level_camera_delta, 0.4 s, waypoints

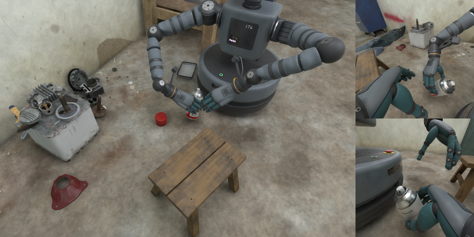R 88 867 853, 44 82 37, 77 -12 -63, 59, tips 15 11 125, 21 85 125, 4 85 125, -13 81 122, -27 81 110. L 160 753 763, -19 89 41, 89 -1 45, 92, tips 15 6 124, 21 -100 126, 4 -101 125, -13 -101 122, -28 -100 104. Camera 972, 0 76 65, 100 0 0

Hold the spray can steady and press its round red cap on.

R498507506529509484485t501530494i500484498m500491499r501496500 L500500500500500500501t500500500i500501500r500499500
